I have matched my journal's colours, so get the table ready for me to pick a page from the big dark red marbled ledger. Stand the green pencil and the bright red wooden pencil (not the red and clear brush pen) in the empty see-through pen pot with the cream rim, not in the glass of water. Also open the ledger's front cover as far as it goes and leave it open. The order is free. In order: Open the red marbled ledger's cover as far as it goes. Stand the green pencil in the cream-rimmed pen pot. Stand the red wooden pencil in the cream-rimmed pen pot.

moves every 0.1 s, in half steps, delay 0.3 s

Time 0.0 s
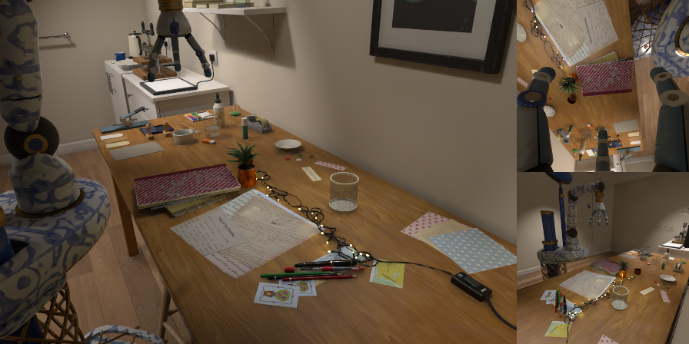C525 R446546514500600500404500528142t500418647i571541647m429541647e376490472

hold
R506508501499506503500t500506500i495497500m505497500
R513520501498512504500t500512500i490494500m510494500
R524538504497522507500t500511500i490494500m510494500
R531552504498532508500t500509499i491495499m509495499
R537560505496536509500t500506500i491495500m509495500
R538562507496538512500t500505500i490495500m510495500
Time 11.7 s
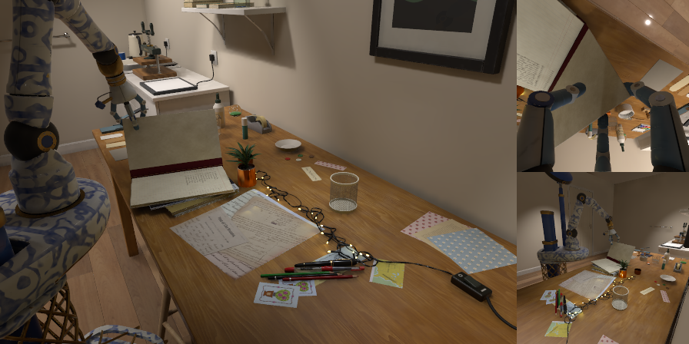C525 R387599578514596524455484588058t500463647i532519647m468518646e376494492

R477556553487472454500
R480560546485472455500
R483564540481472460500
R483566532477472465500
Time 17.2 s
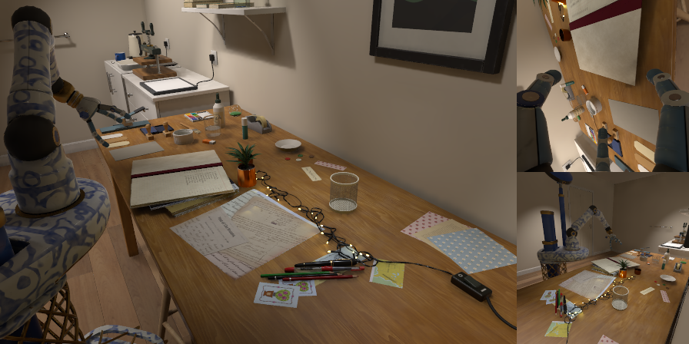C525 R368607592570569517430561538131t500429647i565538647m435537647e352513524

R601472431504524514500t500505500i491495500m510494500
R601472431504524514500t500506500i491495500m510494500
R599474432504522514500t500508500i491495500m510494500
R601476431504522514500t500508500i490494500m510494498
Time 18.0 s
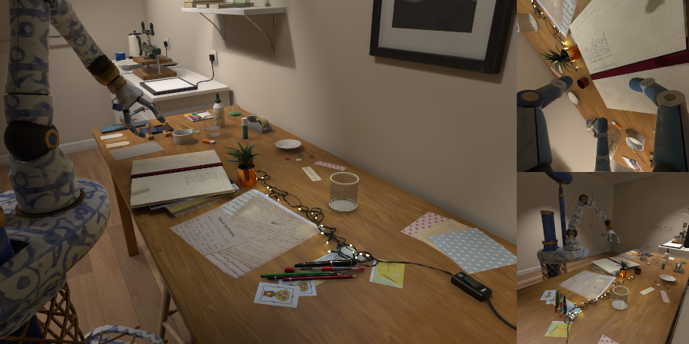C525 R411596562556582503436541564085t500444647i543525647m459523646e370495496

R590494414506522513500t500512492i490494493m509495496
R586498412506522513500t500512489i491495497m508495499
R582500409506522513500t500512490i494497499m505497500
R580506406504520514500t500510494i495497500m504497500
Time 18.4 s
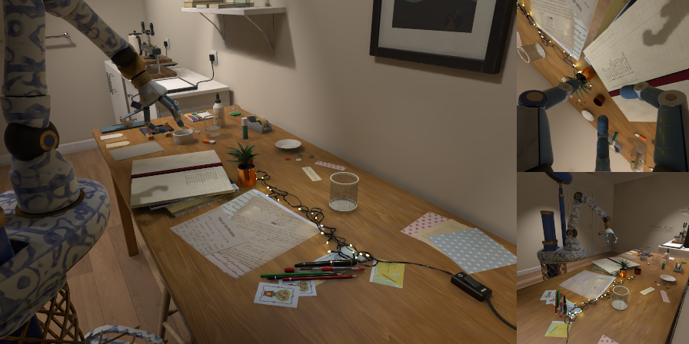C525 R431593545547588499443532576057t500455646i529517636m473515634e374491485

R578510403504520514500t500507497i495497500
R572514402505520511500t500506499m502499500
R569518399505520511500t500505500
R565522397505520511500t500505500
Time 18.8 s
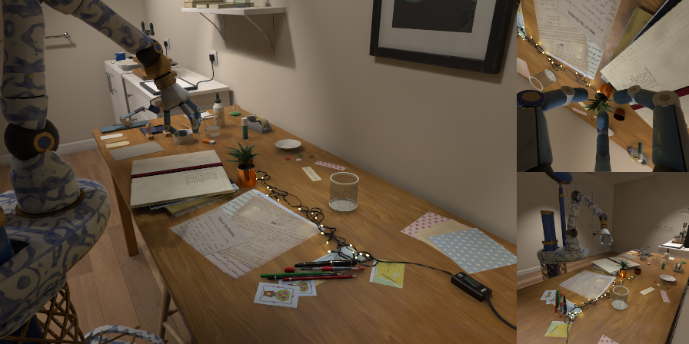C525 R449594525537593496453522586035t500470634i521512633m481511633e378491480

R562526396505520511500t500503499i498499499m502499499
R558530394505518511500t500504498i495497497m505497497
R553532393503518512500t500500499i500500499m501500499
R550534392502518511500t500501501i502501501m499501501
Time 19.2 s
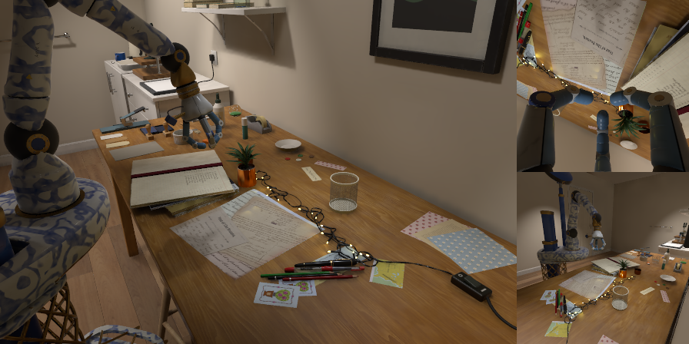C525 R465598503527596495465515593026t500477633i517510633m482510633e386492479

R548536393504518510500t500500501
R548538393504518510500i502501501
R550538392504518510500
R548538393504516510500
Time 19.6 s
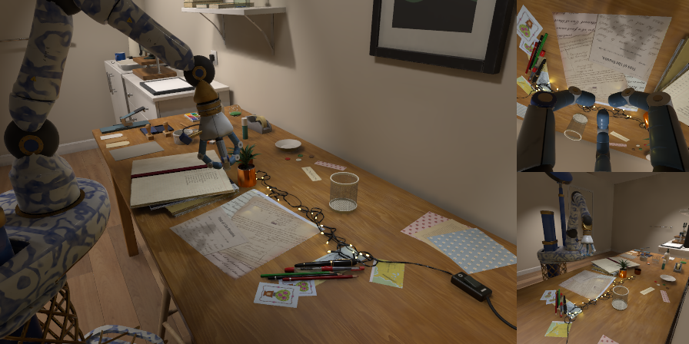C525 R476605480517598495477509597022t500479632i516509632m485509632e399497478

R546538394504516510500
R544540398504516510500
R542544407504516507500
R534556424503512505500
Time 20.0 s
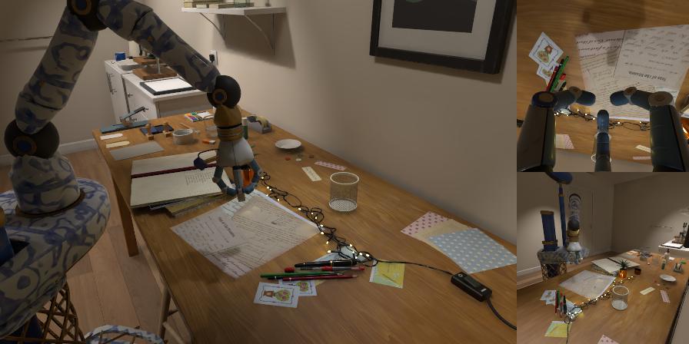C525 R488614454507600497491503600024t500480633i517510633m483510633e420508468

R526562443500510504500
R515556471
R505542492
R498522501
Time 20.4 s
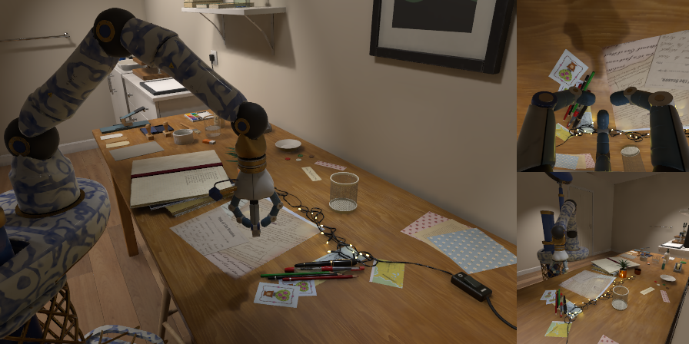C525 R496623437501600500500500600024t500480633i517510633m483510633e430519460

hold
R501500502
hold
hold
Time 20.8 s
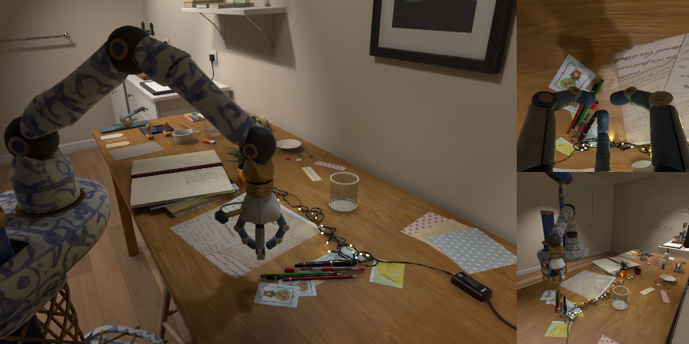C525 R498633433500600500503500600024t500480633i517510633m483510633e435525458

hold
hold
R498500501
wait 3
R498516501501498502500
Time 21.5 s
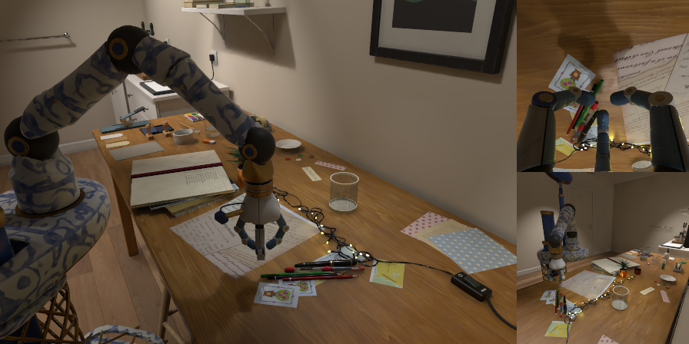C525 R498633433500600499503501600024t500480633i517510633m483510633e435525458

R498536501501496502500
R499554498500494500500
R499562498501492497500
R498556501
R498542501500498500500
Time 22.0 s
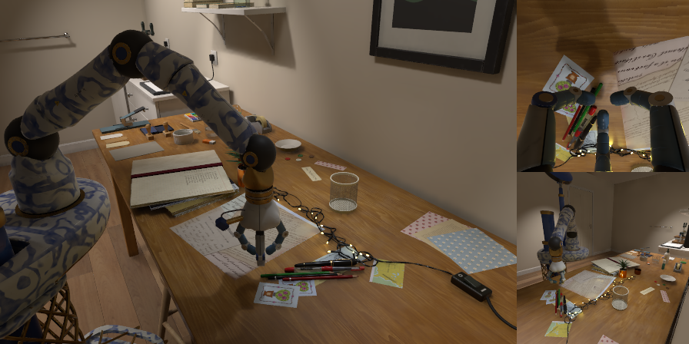C525 R497638433499600500501500600024t500480633i517510633m483510633e436527457

R500528500
R502516499
R500508500
hold
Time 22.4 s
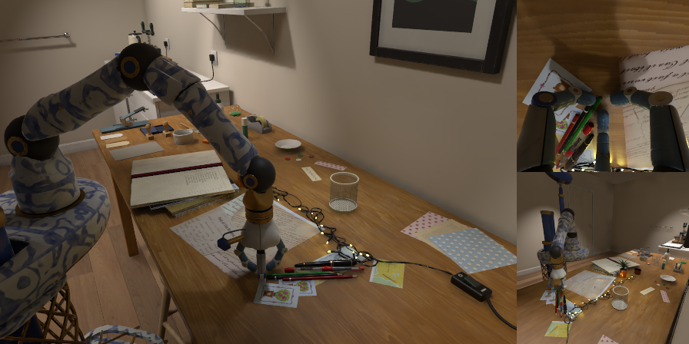C525 R497649433500600500498500600024t500480633i517510633m483510633e439534455

hold
R500502500
R500506500m499500500
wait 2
R501500502
R504496500
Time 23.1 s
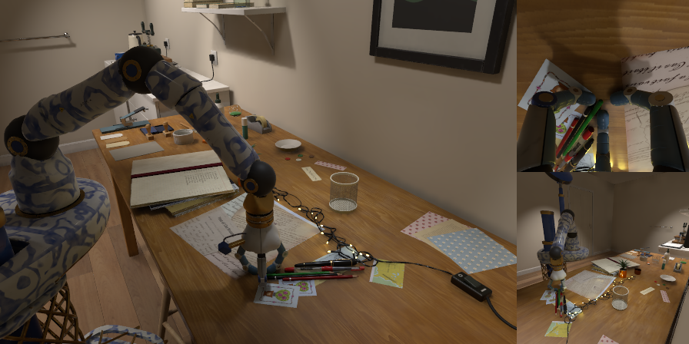C525 R497651433500600500498500600024t500480632i517510632m483510632e440535455

R510496501
R514498500
R512502500
R504504500
hold
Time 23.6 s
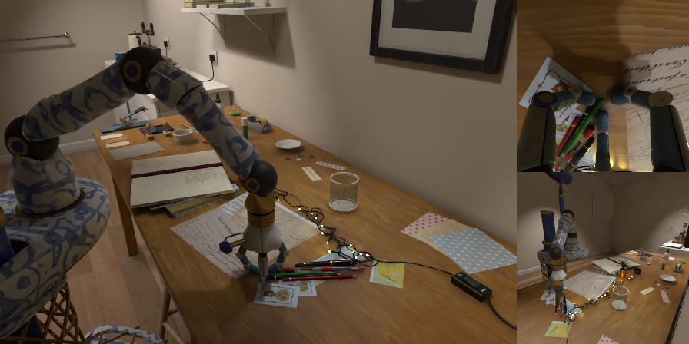C525 R498651433500600500498500600024t500480632i518510633m483510632e440536455

hold
Rt500505500i496498500m504498500
hold
Ri496498500m504498500
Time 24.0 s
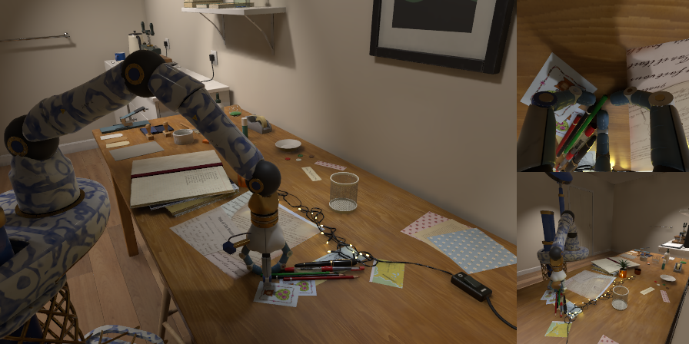C525 R500651433500600500498500600024t500480632i518510632m483510632e441537455

R500502500t500504500i496498500m504498500
Ri496498500m504498500
Rt500504500i496498500m504498500
Rt500499500i496498500m504498500
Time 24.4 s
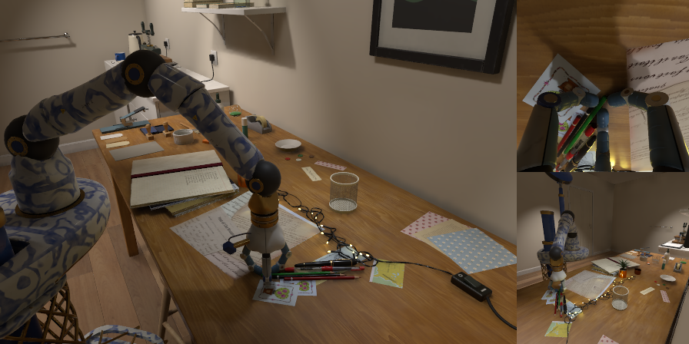C525 R500651433500600500498500600015t500485632i514508632m486508632e441537455

Rt500498500i496497500m504497500
Ri496497500m504497500
Ri496497500m504497500
Ri496497500m504497500
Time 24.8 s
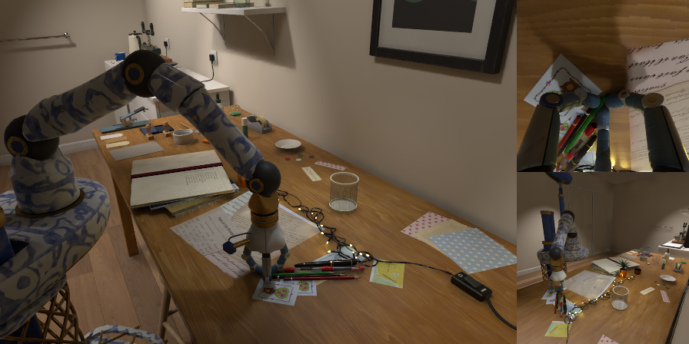C525 R500651433500600500498500600009t500486633i510507633m490506633e441537455

Ri496497500m504497500
Ri495497500m505497500
Ri495497499m505497499
Ri494496499m506497499
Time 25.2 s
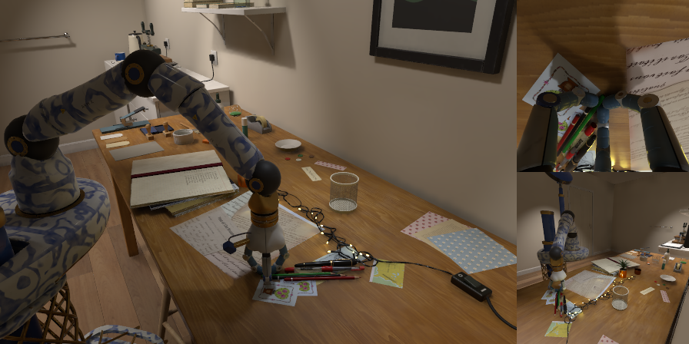C525 R500651433500600500498500600005t500484633i507504633m493504633e441537455

Ri497498498m503499498
Rt500504498i494497495m506497495
Rt500505497i493496494m507497494
hold
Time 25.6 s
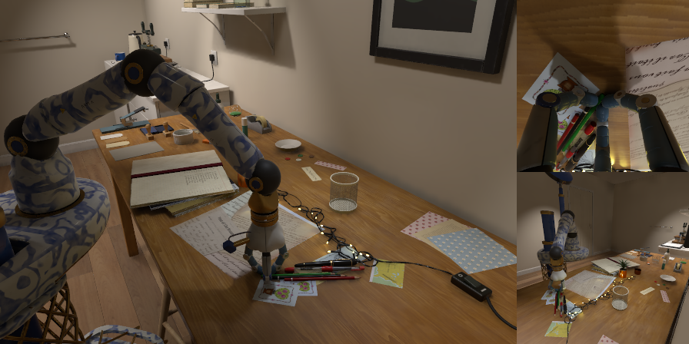C525 R500650433500600500498500600004t500484633i507503635m494503635e441537455

Rt500504498
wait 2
R500498500
R500490500
R500482500
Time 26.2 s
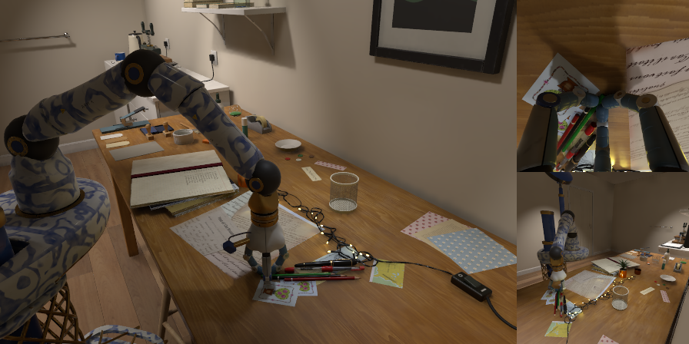C525 R500651433500600500498500600004t500484632i507503634m494503634e441537455

R500474500i492496494m508496494
R500468500t500505497m509496494
R500466500t500506497i491495493m510496493
R500464500i490495493m510495493
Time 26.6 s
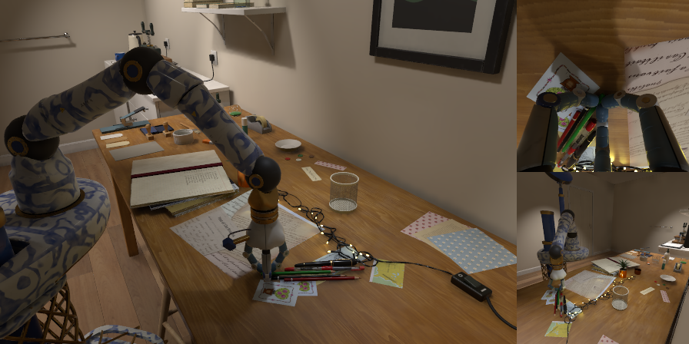C525 R500648433500600500498500600004t500484633i507503634m494503634e440536455

R500468500
R500480500
R499492498
hold
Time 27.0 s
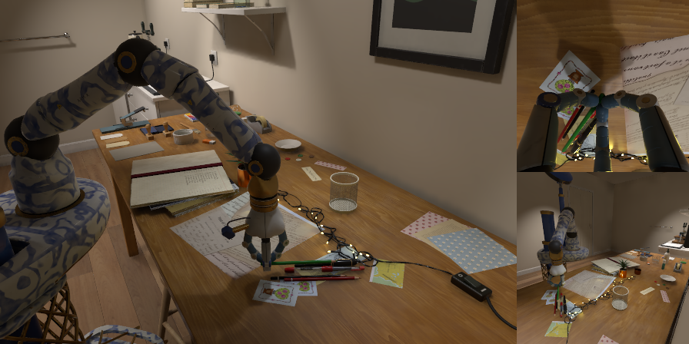C525 R500641433500600500498500600004t500485633i507503634m494503634e438531456

hold
hold
R503474505503502501500
R508448512507506503500
R521432529519518507500
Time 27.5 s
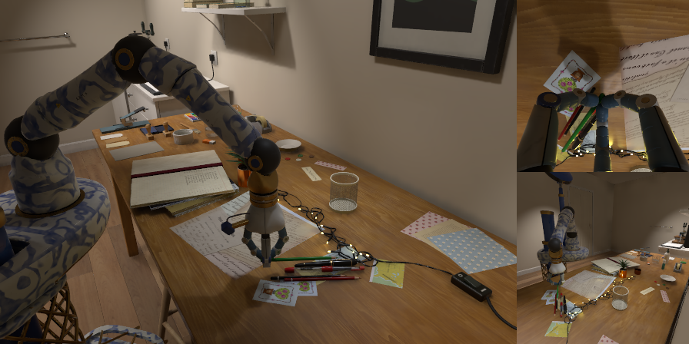C525 R500639433500600500498500600004t500485633i506503634m494503634e437530456

R536426548532530513500
R543424560539538516500
R543424563539538516500
R543428563541538516500
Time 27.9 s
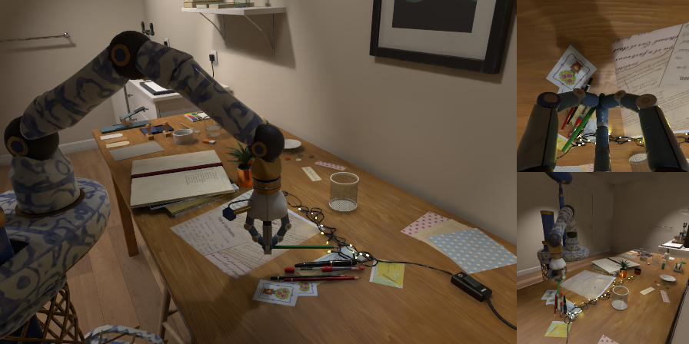C525 R502629436498600507504493600004t500485633i506503634m494503634e436528455

R543430563541540516500
R543430563541540516500
R542432566543538515500
R544436565543538515500t500506496
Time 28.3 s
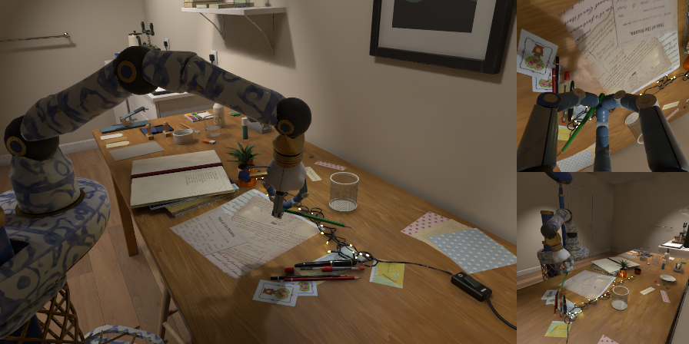C525 R511612450492593535533469589003t500485633i506503634m494502634e440536450

R542440566543540515500
R543446567543540515500
R546450568542540514500
R547460570542540514500
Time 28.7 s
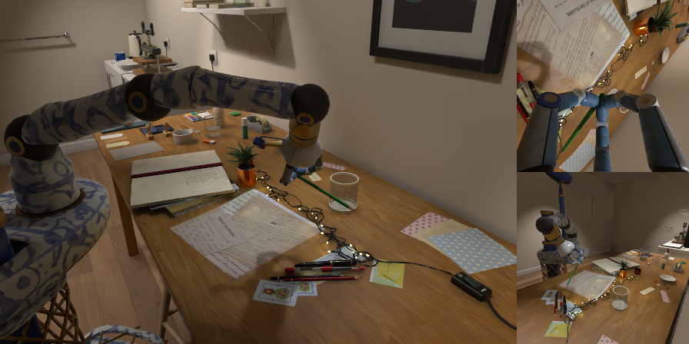C525 R522595467497576565564452560003t500485633i506503634m494502634e445551446

R546462572543540515500
R546472572543540515500
R550482575540542515500
R550490578540542515500
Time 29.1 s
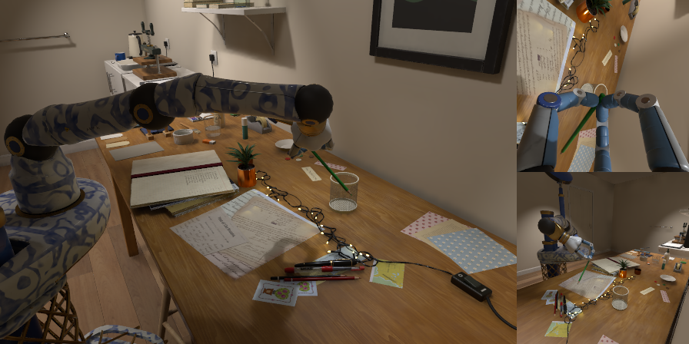C525 R530586480509557581580448528003t500485633i506503634m494502634e445551446

R551498579540540515500
R551502579540540515500e497486525
R548504579537540514500e500490526
R538504563529534512500
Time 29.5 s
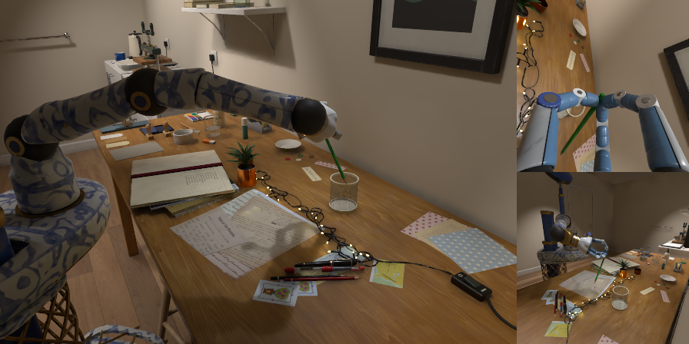C525 R542581499532531590589458483003t500485633i506503634m494502634e443544450

R525504543521524508500
R514502522512514504500
hold
hold
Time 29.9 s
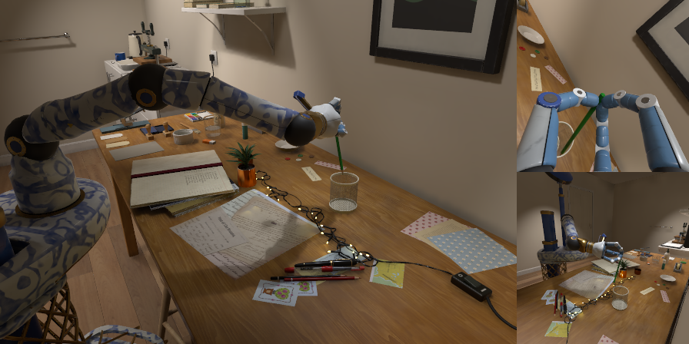C525 R551580513550515586585473455003t500485633i506503634m494502634e444544454

hold
R502520499
R502540496
R504564495
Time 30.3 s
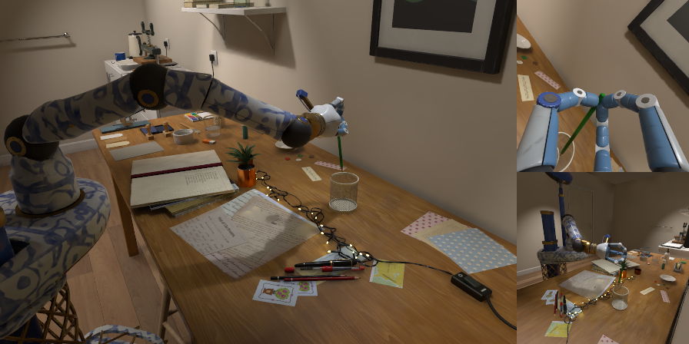C525 R553581516554511583583477449003t500485633i506503634m494502634e444544454

R505578492
R506586491
R505582490
R503566493
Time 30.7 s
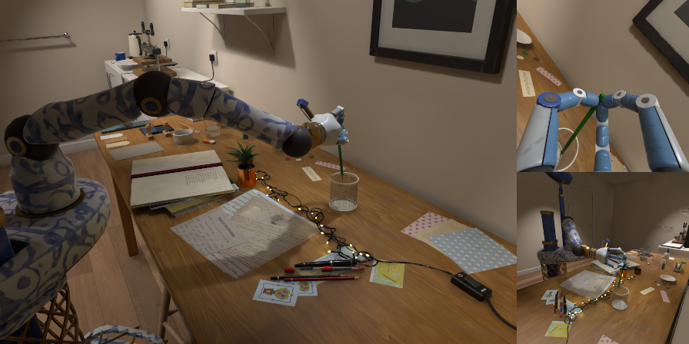C525 R554589515554511583583477449003t500485633i506503634m494502634e446549454

R502548496
R502532496
R501520497
hold
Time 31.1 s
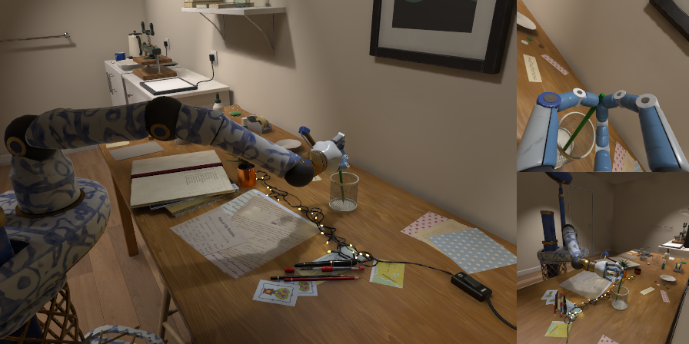C525 R555606513554511583583477449003t500485633i506503634m494502634e448562453

hold
R502504499
hold
hold
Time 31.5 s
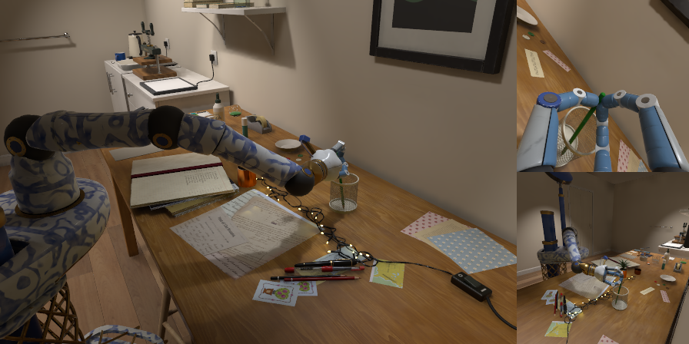C525 R555610513554511583583477449003t500485633i507503634m494502634e449566454

Rt500504497i495498494m505498494
Rt500499499i503503497m496503497
Rt500497500i509506498m490507498
Rt500496501i509506500m489507500
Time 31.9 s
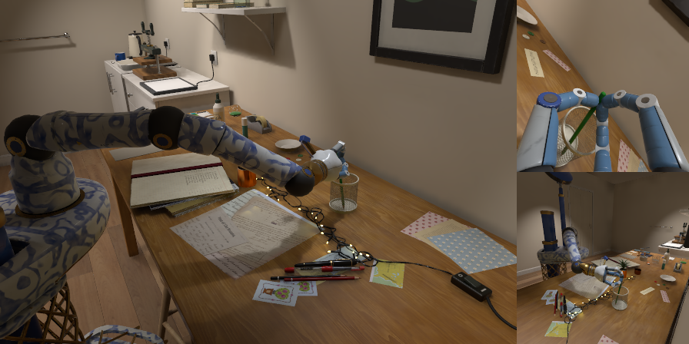C525 R555610513555511583583477449003t500485633i507503634m494502634e449566454

hold
R500498500m496502501
Rm499500500
Ri501500500
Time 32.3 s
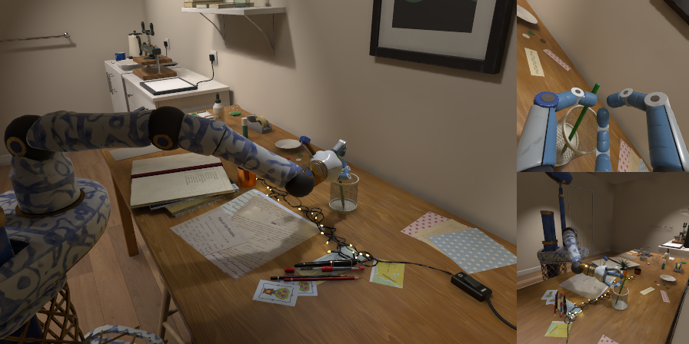C525 R555611512555511583583477449018t500482633i514508632m485509632e449566454

hold
hold
R497482495t500495500i505503500m496503500
R492462488t500489501i509505500m491505500
R484440475t500486503i513508504m487508504
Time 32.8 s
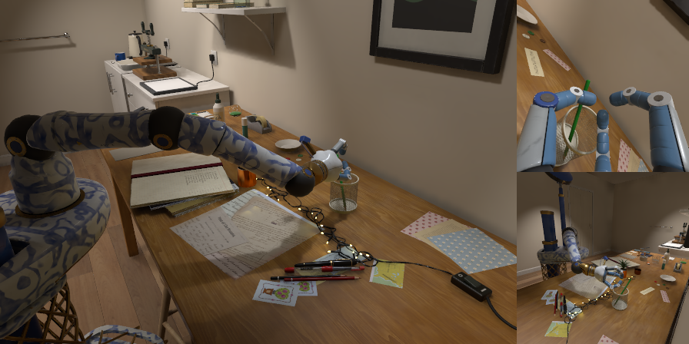C525 R555611513555511583583477449022t500481633i516510633m483509633e449566454

R474430460498500501500t500486507i515509510m485509510
R458438434495504508500t500486512i511506511m489506511
R448452415494510516500i509505510m491505510
R447468410489518528500
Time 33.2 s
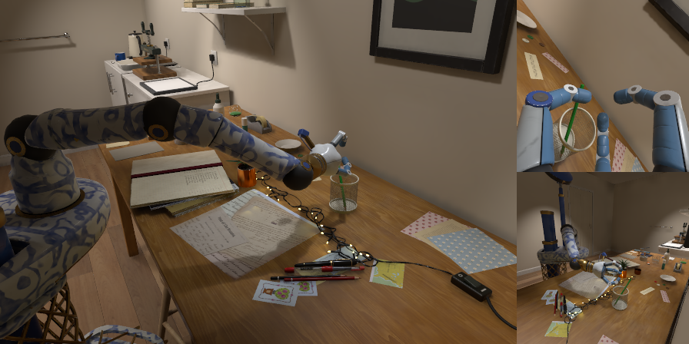C525 R554603510555511583582477448040t500471634i524514634m476514633e447558451

R451482415483526537500
R455492422480530543500
R459496424479530545500t500499500
R463500427479530545500t500499500
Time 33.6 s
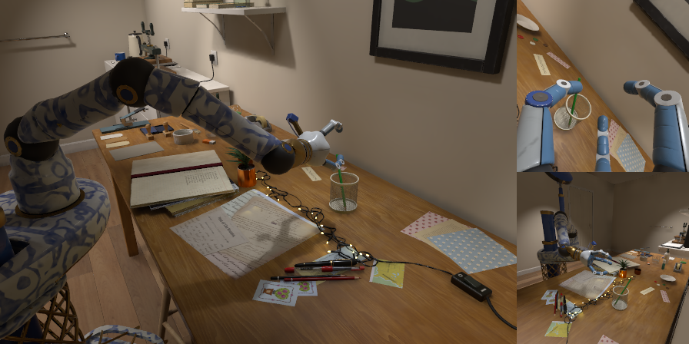C525 R544593493560522577580484442070t500458646i537522646m462522646e438536442

R464502428480532543500
R464506426480532543500
R463510424479532545500
R462518422479532545500
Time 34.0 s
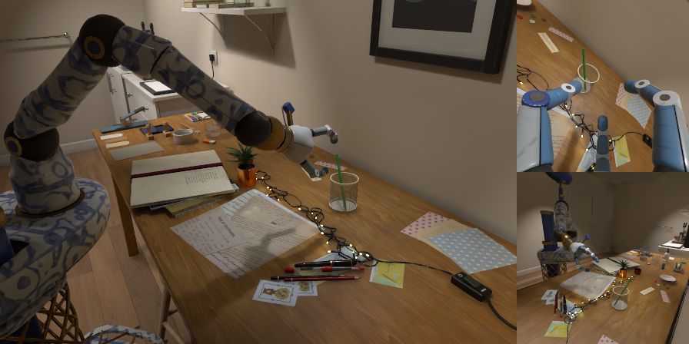C525 R535593476563551558568498427071t500457646i538522647m462522647e426518447

R463524419479532545500
R462532418479532545500
R461540416479532545500
R459548414478532543500
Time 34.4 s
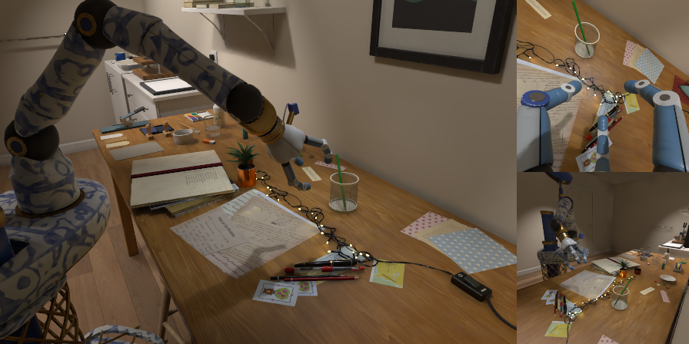C525 R526597459554577535549505413071t500456646i538522647m462522647e423512457

R459554414478532543500
R462558418479532542500
R464564426482528538500
R471570440484522531500
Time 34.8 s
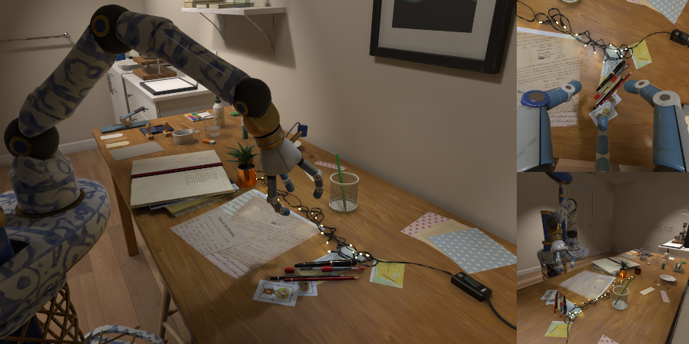C525 R517606440532594512526504404071t500456646i538522647m462522647e428517463

R479572456488516522500
R489560476493508512500
R497544492
R500522500498500501500
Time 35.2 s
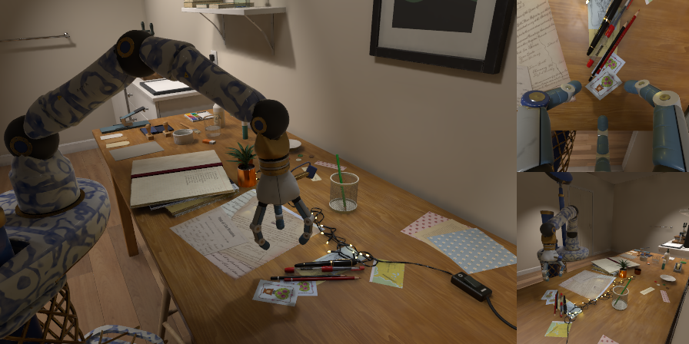C525 R508622423504600495505495400071t500456646i538522647m462522647e440533462

R498508501
hold
hold
hold
